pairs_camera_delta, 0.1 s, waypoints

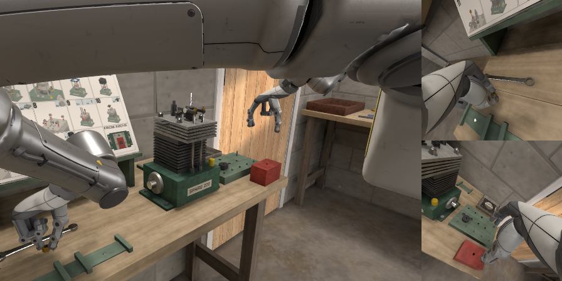R 182 -51 951, -6 95 29, -73 -24 64, 83, tips 10 1 134, 26 101 136, 7 100 135, -11 44 71. L -341 213 573, -6 95 29, 100 5 4, 0, tips 17 -40 134, 17 -64 136, 7 -47 71, -11 -45 62. Base. Camera 422, 6 -95 -29

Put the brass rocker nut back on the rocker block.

R: position x=+0 y=+0 z=+0 rotation rx=+0.2 ry=-0.8 rz=-0.2 grip=-1 thumb thumb_x=+0 thumb_y=+1 thumb_z=+0 index index_x=+0 index_y=-1 index_z=+0 ring ring_x=+0 ring_y=+0 ring_z=-1 | L: position x=+1 y=-13 z=-4 rotation rx=+0.0 ry=+0.1 rz=+0.0 thumb thumb_x=+1 thumb_y=-13 thumb_z=-4 index index_x=+2 index_y=+13 index_z=-4 middle middle_x=+0 middle_y=+0 middle_z=-2 ring ring_x=+0 ring_y=+0 ring_z=-1 | base forward=+0 left=-1 turn_left=+0.0
